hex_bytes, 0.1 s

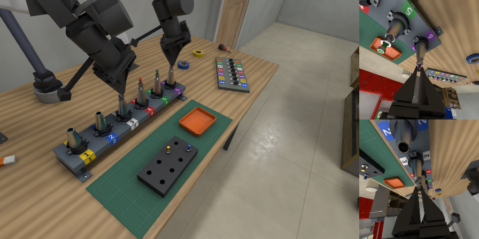R -140 319 439, 34 83 44, -79 0 62, 9. L -1 318 634, 43 90 0, 1 0 100, 9. Camera 472, 6 69 72, 100 -9 0

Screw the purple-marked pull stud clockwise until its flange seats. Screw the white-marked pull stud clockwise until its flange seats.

8018018009727FDA2EFFF7FF803801935800A92FFF
